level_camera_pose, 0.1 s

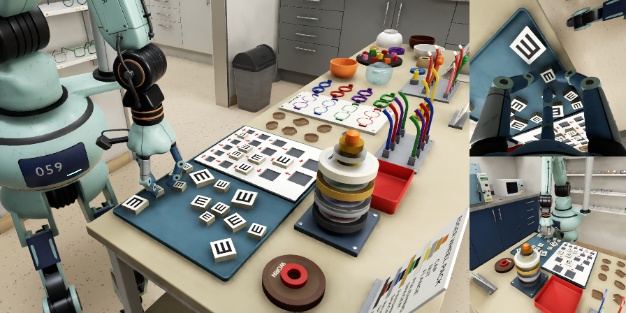R -171 450 629, -1 100 0, 20 0 98, 31, tips 0 -24 147, 20 12 146, -20 12 147. Base. Camera 485, -1 52 85, 100 2 0
R457613407499600500520500598031t500500500i500500500m500500500 B500500500

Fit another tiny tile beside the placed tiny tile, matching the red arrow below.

R457612407499600500520500598031i501501500
